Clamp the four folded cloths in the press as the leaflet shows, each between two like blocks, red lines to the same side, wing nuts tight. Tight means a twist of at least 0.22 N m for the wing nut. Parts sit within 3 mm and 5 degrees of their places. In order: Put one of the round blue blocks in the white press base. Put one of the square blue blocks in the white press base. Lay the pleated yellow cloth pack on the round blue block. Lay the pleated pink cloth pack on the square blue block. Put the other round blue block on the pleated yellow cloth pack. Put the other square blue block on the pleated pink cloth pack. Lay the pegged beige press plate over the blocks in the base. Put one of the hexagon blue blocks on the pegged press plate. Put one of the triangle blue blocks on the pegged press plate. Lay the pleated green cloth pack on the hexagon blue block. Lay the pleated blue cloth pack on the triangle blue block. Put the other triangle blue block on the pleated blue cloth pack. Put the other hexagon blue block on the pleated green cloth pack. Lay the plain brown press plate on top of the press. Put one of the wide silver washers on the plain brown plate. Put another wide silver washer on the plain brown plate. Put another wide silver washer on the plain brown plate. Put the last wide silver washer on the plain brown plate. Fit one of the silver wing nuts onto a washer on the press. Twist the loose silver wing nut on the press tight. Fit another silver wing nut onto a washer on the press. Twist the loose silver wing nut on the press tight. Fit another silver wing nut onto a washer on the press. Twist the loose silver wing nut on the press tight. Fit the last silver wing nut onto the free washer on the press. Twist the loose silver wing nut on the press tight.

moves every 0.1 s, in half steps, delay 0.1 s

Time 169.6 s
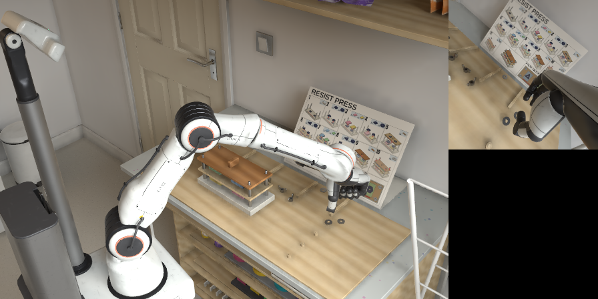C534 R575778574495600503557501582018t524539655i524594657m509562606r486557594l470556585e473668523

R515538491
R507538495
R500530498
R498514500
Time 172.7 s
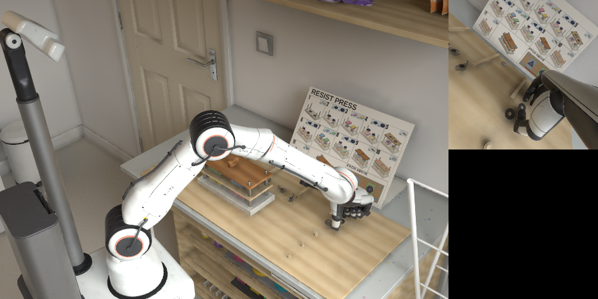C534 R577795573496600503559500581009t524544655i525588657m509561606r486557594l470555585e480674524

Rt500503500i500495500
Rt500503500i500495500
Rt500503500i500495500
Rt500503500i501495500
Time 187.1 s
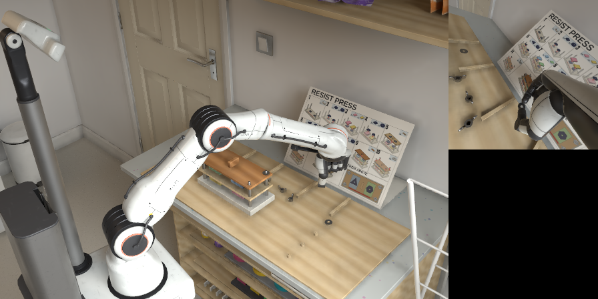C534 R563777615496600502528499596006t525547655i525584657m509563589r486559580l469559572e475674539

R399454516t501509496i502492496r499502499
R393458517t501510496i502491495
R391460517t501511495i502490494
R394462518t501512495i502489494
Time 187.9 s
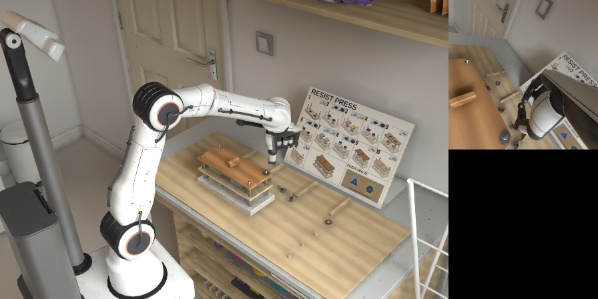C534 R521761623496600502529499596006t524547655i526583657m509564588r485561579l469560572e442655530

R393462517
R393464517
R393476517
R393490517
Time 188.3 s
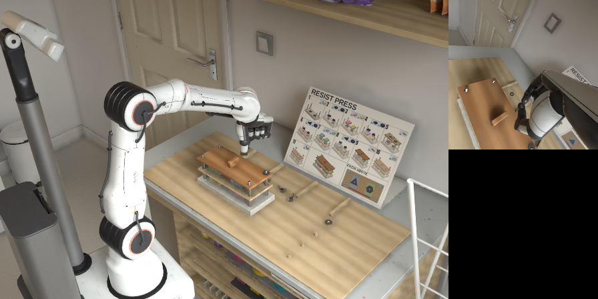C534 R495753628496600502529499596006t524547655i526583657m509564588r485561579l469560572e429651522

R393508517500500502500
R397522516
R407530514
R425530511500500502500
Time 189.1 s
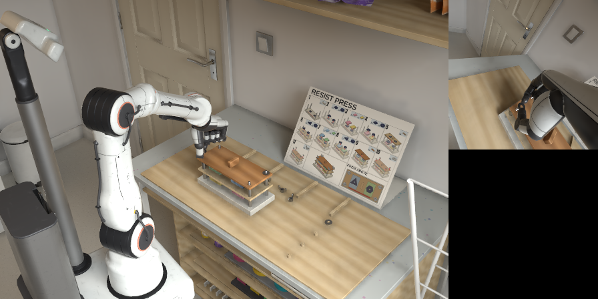C534 R466762633496600501529500596006t524547655i526583657m509564588r485561579l469560572e422650517

Rt501506497i500495497
hold
hold
Ri501495498
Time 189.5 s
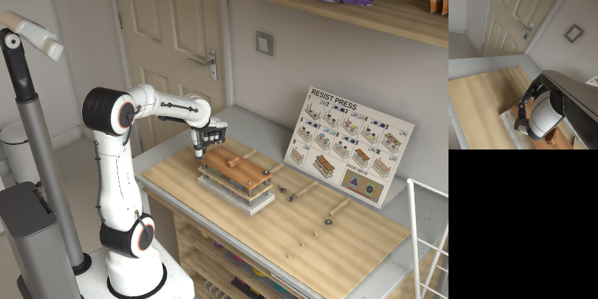C534 R466762633495600502529500596006t525547655i525584657m509564588r485561579l469560572e423650517

hold
hold
R500500498
R500504498
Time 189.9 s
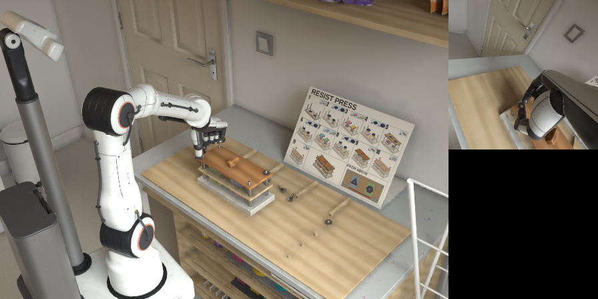C534 R466762633495600502529500596006t525547655i525584657m509564588r485561579l469560572e423650517

R500508498
R500508500
R498506498
R497502494
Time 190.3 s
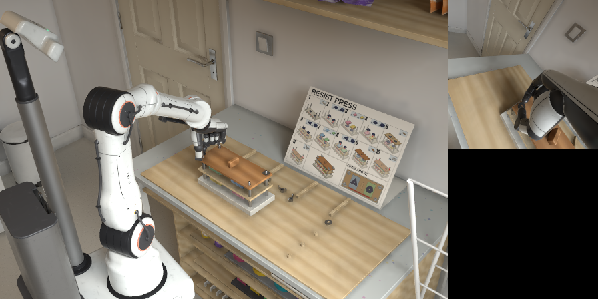C534 R466763633495600502529500596006t525547655i525584657m509564588r485561579l469560572e423650518

R501500492
Rt500506498i501494497
R506502497
R504502501
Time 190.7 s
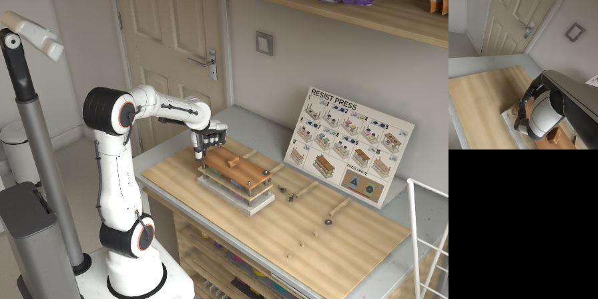C534 R466763633495600502529500596006t525547655i525584657m509564588r485561579l469560572e423650517

Rt500507497i501493497
R496500503
R496498499
R497498496t501506498i501495498
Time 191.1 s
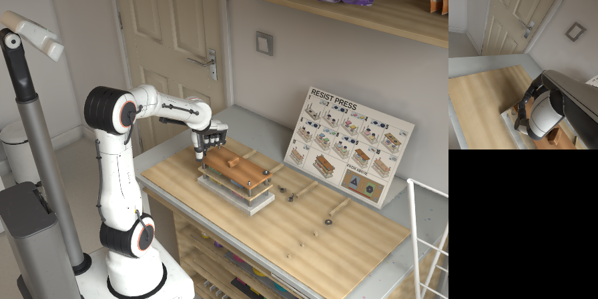C534 R466764633495600502529500596006t524547655i525584657m509564588r485561579l469560572e423650518

R499500494t501507497i501493497
R499502496t502508497i502492496
R502506498t501506497i501493496
R500508498t501507497i501492496
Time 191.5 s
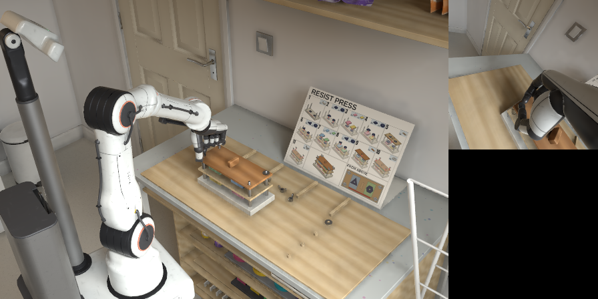C534 R466764633495600502529500596006t524547655i526584657m509564588r485561579l469560572e423650518

R500508498t501506497i501493496
R500508498i501494497
R500506498
hold
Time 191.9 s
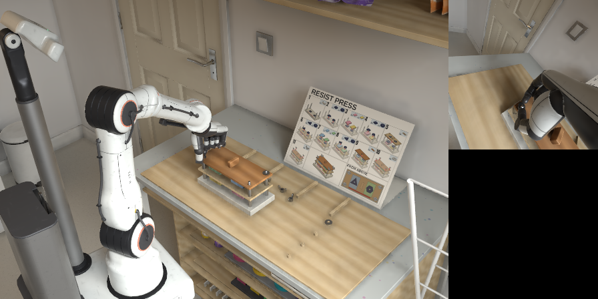C534 R466766633495600502529500596006t524547655i525583656m509564588r485561579l469560572e424650519

Rt500508497i501493497
Rt501509497i502492497
Rt501510496i502491496
Rt501505498i501495498
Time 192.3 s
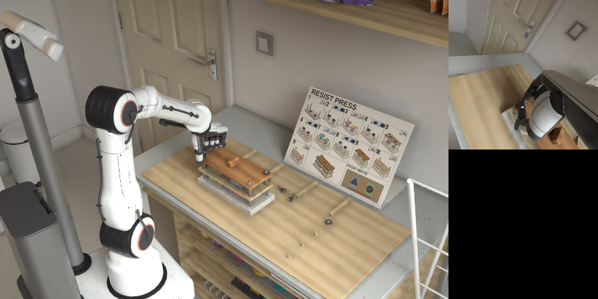C534 R466766633495600502529500596006t524547655i526584657m509564588r485561579l469560572e424650519

R500498498t500499500i499500500
R500496498i499501500
Rt500498500i500502500
R500496498t500497500i500504500m500500501r500500501l500500501
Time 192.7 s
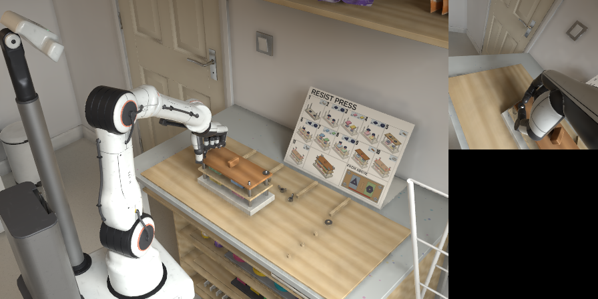C534 R466766633495600502529500596008t524546655i525584657m509564588r485561579l469560572e424650519

Rt500492500i499509500m500499507r500499502l500499502
R502488500500502500500t500494500i499509500m500499508r500497509l501497507
R507472503500506500500m500500508r500498506l501498505
R524458512500516500500m499500508r501496506l501498507
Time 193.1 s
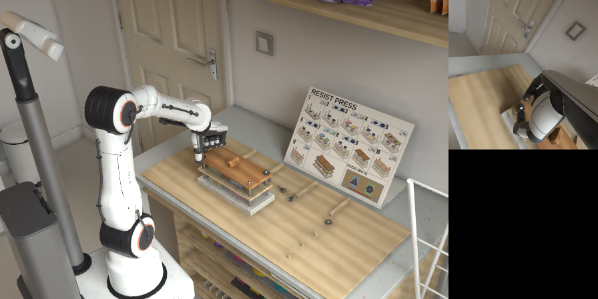C534 R466763633495600502531500595019t524539655i524594657m509563597r486558586l469557578e423650518

R551452524500530500500m499499507r501498505l501499506
R573456536500540500500m500499506l501498504
R587464546500544500500m500500503r500500503l501500502
R594482549500548498500m500500502r499501502l500500501
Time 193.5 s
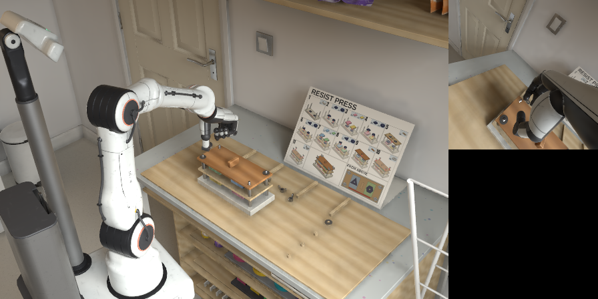C534 R483754642494600503559501581019t524539655i524595657m509562605r486556592l470555584e426651523

R593514547499550496500r499501502l500500501
R589544545499550496500
R585564544499550496500
R574576538501550496500
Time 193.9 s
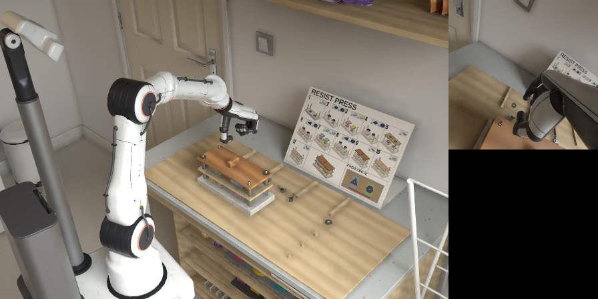C534 R500762651495600503582502557019t524539655i524595657m509562605r486557593l469555584e435656541

R555586527501550496500
R538588518501544496500
R520578509501534494500
R508564501501522494500
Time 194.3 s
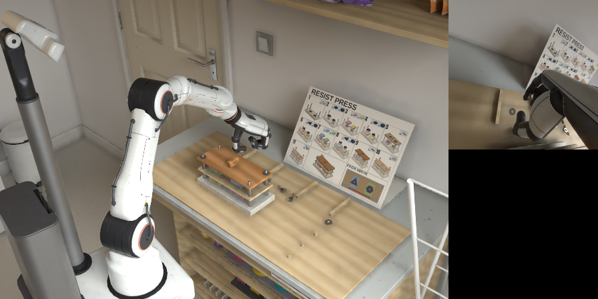C534 R509780656497600505596501529019t524539655i524595657m509562605r486557593l469555584e441665557

R502546498499512496500
R500528498
R498512498
hold
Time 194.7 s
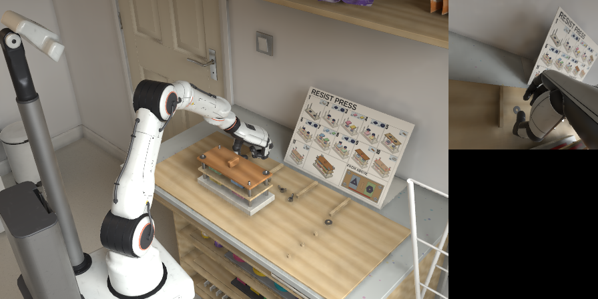C534 R509788656499600504597500523019t524539655i524595657m509562605r486557593l469555584e442668561

hold
hold
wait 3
R500516498
R500532498502500500500
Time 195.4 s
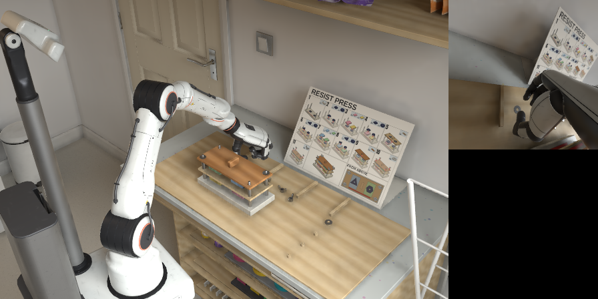C534 R509789656499600504597500524019t524539655i524595657m509562605r486557593l469555584e442668561

R500536498
R500524498
R500512498
hold
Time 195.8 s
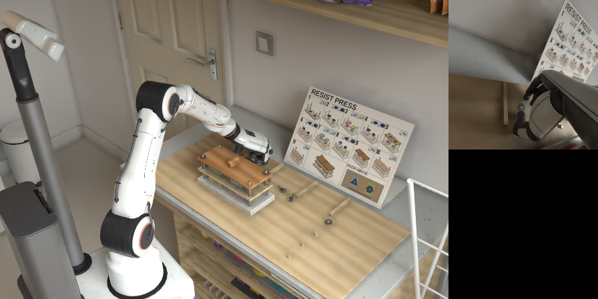C534 R509795656499600505597500523019t524539655i524595656m509562605r486557593l469555584e443671564

hold
Rt500505500i500495500
hold
hold
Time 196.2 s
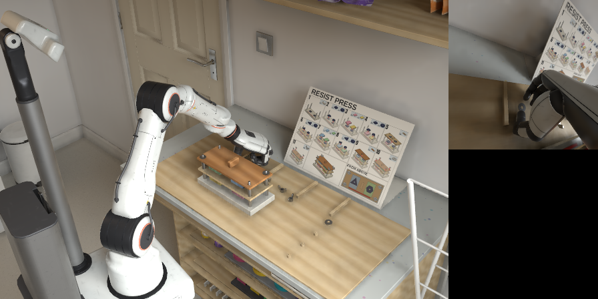C534 R509795657499600505597499523013t524543655i524592656m509562605r486557593l469555584e443671564

R497502496t500502500i500495501
hold
Rt500502500i501495500
R495502497t500502500i501494500
Rt500503500i501494500
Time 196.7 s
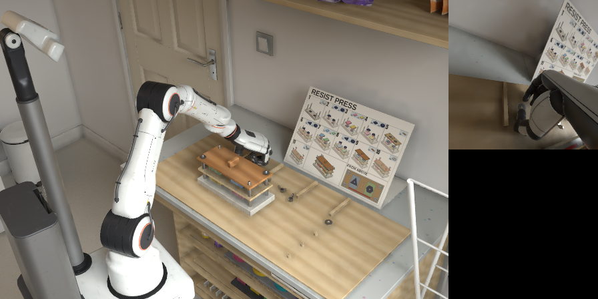C534 R509795657499600505597499523008t524545655i525587657m509562605r486557593l469555584e443671564

R497500496t500503500i500495500
Rt500503500i500495500
Rt500503500i500495500
Rt501502498i501496498m500500499r500500499l501500499
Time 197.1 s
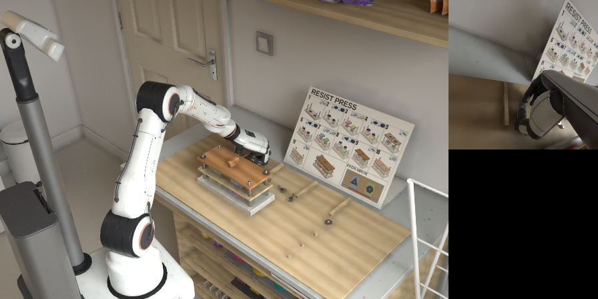C534 R509794657499600505597499523005t524547656i525584658m509562605r486557593l469555584e443671564

Rt501507496i502492496m500500496r500501496l501501496
Rt501510494i502489494m500500495r500500496
Rt501511495m500500495r500500496l501501496
Rt501512495i502488495m500500496r500501496l501501497
